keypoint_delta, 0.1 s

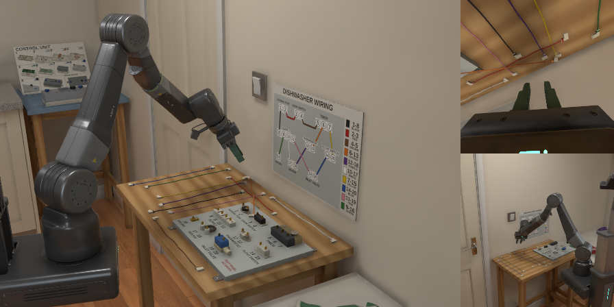R 22 604 1663, 49 86 16, -10 -12 99, 26. Base. Camera 723, 0 34 94, 100 1 0

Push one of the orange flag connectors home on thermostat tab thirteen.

R514538535496502517488499515 B500500500
